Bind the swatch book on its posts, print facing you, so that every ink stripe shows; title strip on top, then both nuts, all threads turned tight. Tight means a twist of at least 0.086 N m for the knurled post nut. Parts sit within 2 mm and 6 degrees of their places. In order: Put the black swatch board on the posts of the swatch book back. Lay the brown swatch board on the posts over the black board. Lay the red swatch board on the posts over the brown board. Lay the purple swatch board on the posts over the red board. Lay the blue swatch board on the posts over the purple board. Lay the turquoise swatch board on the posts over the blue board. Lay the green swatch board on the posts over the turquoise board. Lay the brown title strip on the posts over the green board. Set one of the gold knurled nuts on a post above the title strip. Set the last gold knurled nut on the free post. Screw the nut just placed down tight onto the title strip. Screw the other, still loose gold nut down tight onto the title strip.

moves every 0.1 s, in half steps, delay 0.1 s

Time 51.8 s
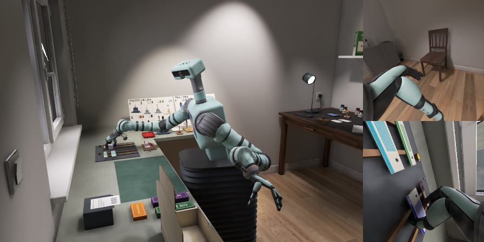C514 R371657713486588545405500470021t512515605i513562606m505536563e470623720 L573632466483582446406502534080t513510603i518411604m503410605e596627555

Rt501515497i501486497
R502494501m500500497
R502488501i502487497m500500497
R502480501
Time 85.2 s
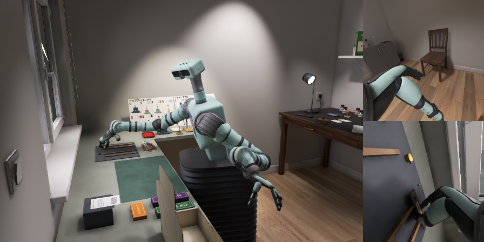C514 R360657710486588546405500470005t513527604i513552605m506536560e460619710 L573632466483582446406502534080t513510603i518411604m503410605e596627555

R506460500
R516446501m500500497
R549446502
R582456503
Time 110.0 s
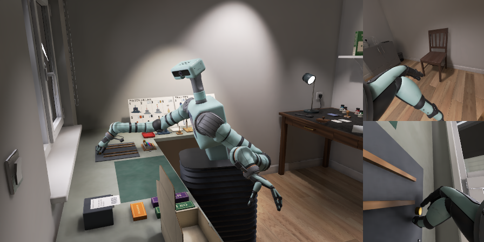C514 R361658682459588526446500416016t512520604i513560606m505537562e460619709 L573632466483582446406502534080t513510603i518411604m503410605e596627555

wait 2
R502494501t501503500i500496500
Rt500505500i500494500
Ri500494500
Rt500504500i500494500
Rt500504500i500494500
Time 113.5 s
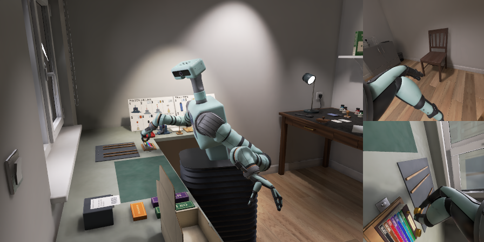C514 R436645703485588545405499469005t513526604i513550605m506538553e512621744 L573632466483582446406502534080t513510603i518411604m503410605e596627555

R502506501
hold
Rt503514496i502488496
hold
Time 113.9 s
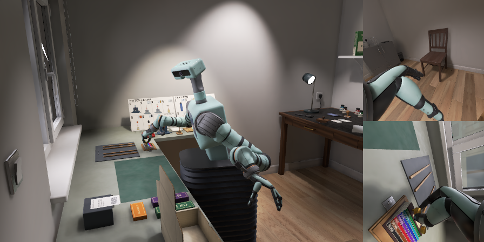C514 R437647703486588546405500470005t513526604i513550605m506538553e514622744 L573632466483582446406502534080t513510603i518411604m503410605e596627555

R500498500
R498500499
R496502501
hold
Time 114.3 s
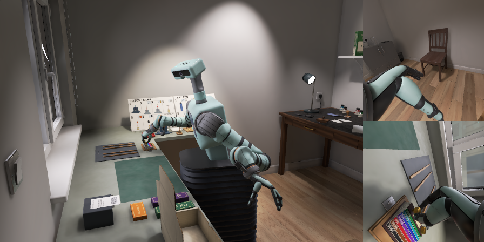C514 R436647703486588546405500470005t514526604i514550606m506538553e513622744 L573632466483582446406502534080t513510603i518411604m503410605e596627555

R500500500
R502502501
R502502501
hold
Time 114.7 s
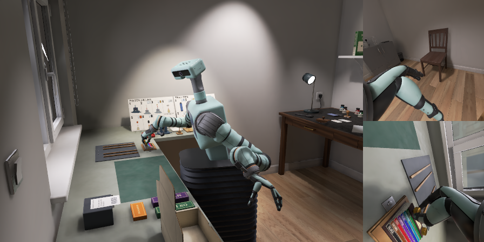C514 R436648703486588546405500470005t514526604i514550606m506538553e513623744 L573632466483582446406502534080t513510603i518411604m503410605e596627555

hold
hold
R502500499
R502504499t501510497i501490497
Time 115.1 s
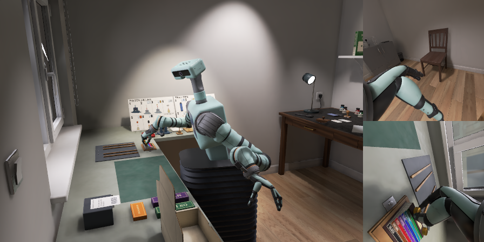C514 R436649703486588546405500470005t514526604i514550606m506538553e514623744 L573632466483582446406502534080t513510603i518411604m503410605e596627555

Rt500503499i500496499
R500498500t500499500i500501500
Rt500499500i500501500
Rt500498500i500502500
Rt501498500i500502500
Rt500495500i500507500m500500501
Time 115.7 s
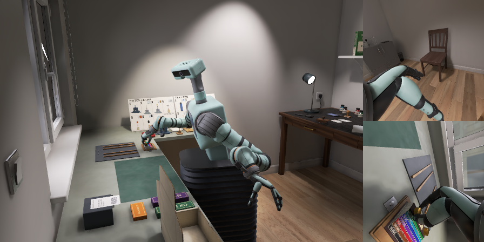C514 R436650703486588546405500470009t513524604i513553606m506538553e514623743 L573632466483582446406502534080t513510603i518411604m503410605e596627555

Rt500495500m500500502
Rt499498500m500498506
Ri499501499m500498506
R502496501498500499500m500499506
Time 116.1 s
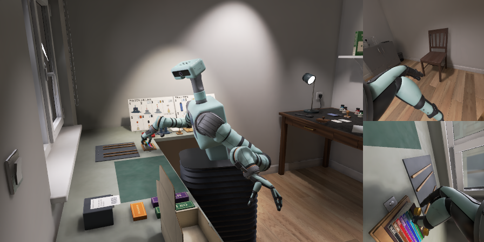C514 R436650703486588546405500470015t513520604i513559606m506537556e514623743 L573632466483582446406502534080t513510603i518411604m503410605e596627555

R502496501490500497500m500500504
R501496502483500495500m500500502
R501496504477500493500m500500502
R501496504471500492500m500501501
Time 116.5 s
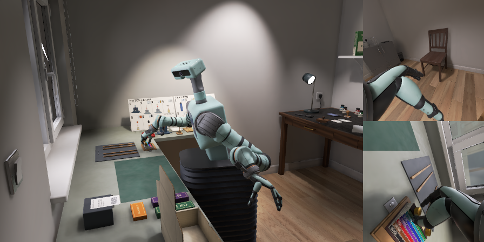C514 R436649703488592537405500470014t513520604i513559605m506536561e515622744 L573632466483582446406502534080t513510603i518411604m503410605e596627555

R501496504469500491500
R501496504468500489500
R501496504469500491500
R501496504475500493500
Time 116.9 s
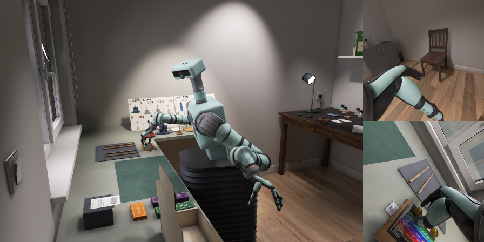C514 R436650704496599514405501470015t513520604i513559605m506537562e519618746 L573632466483582446406502534080t513510603i518411604m503410605e596627555

R501496502481500494500
R502496501485500496500
R500498500
hold
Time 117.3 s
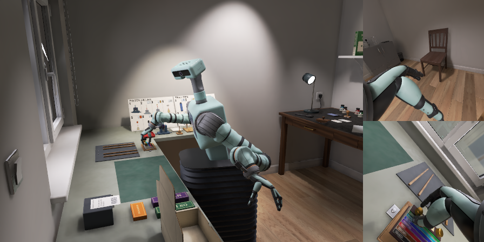C514 R436649704500600500405500470015t513520604i513559605m506537562e521618747 L573632466483582446406502534080t513510603i518411604m503410605e596627555

hold
R502496501
hold
Rt500497501i500505502m499500504
Rt500487502i500514502m499504520
Rt500477501i503522501m498522537
Rt500474498i506524498m498545537
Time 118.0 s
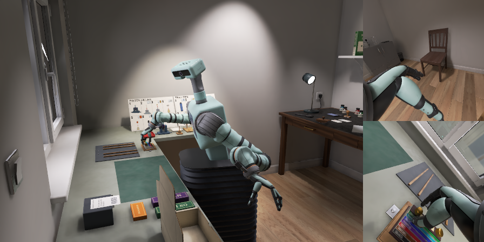C514 R436649704500600500405500470022t513516606i512565607m506536568e521618747 L573632466483582446406502534080t513510603i518411604m503410605e596627555

Rt500481497i505517497m498545523
Ri505509498m502532507
Rm503516500
hold
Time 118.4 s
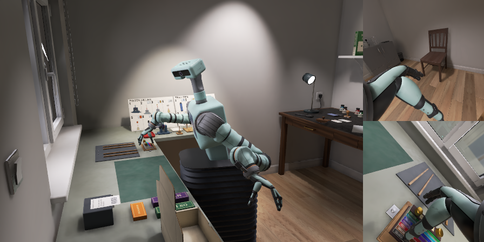C514 R436649704500600500405500470081t513491604i518588605m503582606e521618747 L573632466483582446406502534080t513510603i518411604m503410605e596627555

hold
hold
R501496498498472499500t500507501i500497501m500497500e499496502
R501496498498444499500t500512501i500491501m500491500
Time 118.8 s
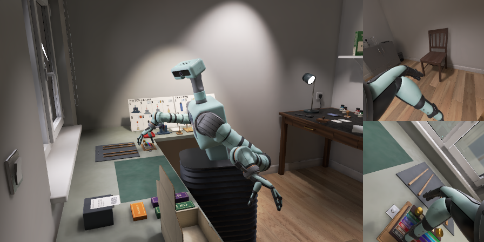C514 R436649704500600500405500470081t513490603i520588605m506589605e521618747 L573632466483582446406502534080t513510603i518411604m503410605e596627555

R500496500500436500500t500515501i500488500m500488500e486486506
R500498500500436500500t500512500m500488500
R502498501500434500500t500512500m500488500
R502496501500434500500t500513500i500495499m500488500e465494500
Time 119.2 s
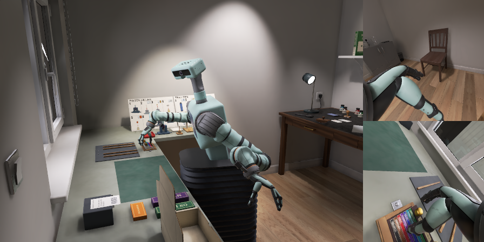C514 R436650704500600500428500431060t513504605i520575606m506578605e518615748 L573632467483582446406502534080t513510603i518411604m503410605e596627555

R500496500500434500500t500515500i500489500m500488500
R500496500500434500500i500487500m500488500
R501496498500436500500t500503500i500488500m500489500
R501496498500436500500t500503500i500495500m500495500
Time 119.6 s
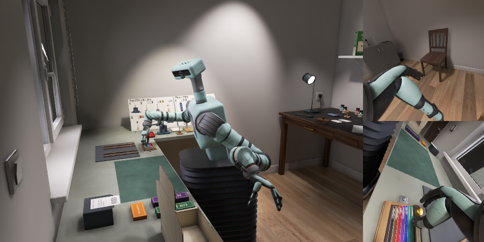C514 R436649704500600500472500404032t513519605i520566605m506563605e509613748 L573632467483582446406502534080t513510603i518411604m503410605e596627555

R502496501500434500500i500495500m500496500
R502496501500436500500t500501500i500499500m500499500
R502496499500436500500t501506499i500496500m500496499e446492484
R502496499500440500500t500501500i500499500m500499500
